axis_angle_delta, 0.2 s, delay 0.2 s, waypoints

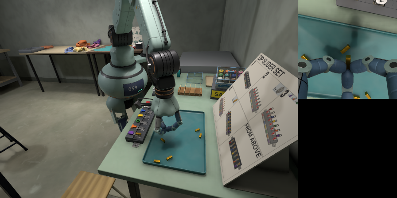R 526 -126 52, 0 0 -100, -35 94 0, 5, tips 0 -11 133, 10 7 133, -6 4 131. Base. Camera 878 -403 433, -75 46 -48, 56 82 -8

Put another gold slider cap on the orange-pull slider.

position: -7.3 -3.1 0.1; rotation: 0.01 0.03 -1.00 9.3; gripper: 0.0; thumb: 0.0 0.3 -0.2; index: -0.3 -0.4 -0.3; middle: 0.1 -0.1 -0.1
base: 0.0 0.0 -0.1
